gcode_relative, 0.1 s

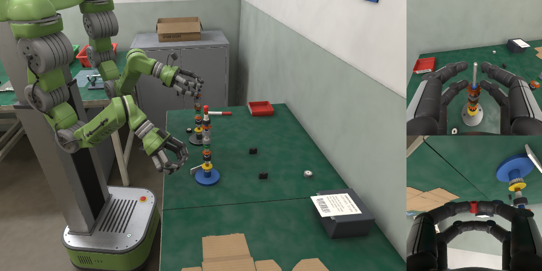R 502 -327 125, 71 -22 -67, 30 95 0, 7, tips 18 -12 130, 18 12 130, -18 5 129, -18 -5 130. L 515 2 252, 93 -7 -37, -7 -100 0, 20, tips 18 18 147, 18 -19 146, -18 -18 147, -18 18 147. Base. Camera 650 -981 678, -10 83 -55, 99 11 -2

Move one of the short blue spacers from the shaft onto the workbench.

T1 G91 G1 X0.0 Y0.0 Z0.0 A0.0 B0.0 C0.0 S0.0
T2 G91 G1 X0.0 Y0.0 Z-0.5 A0.0 B0.0 C0.0 S11.1
T2 M100 (thumb) 0.0 -1.3 0.0
T2 M100 (index) 0.0 1.3 0.0
T2 M100 (middle) 0.0 1.1 0.0
T2 M100 (ring) 0.0 -1.1 0.0
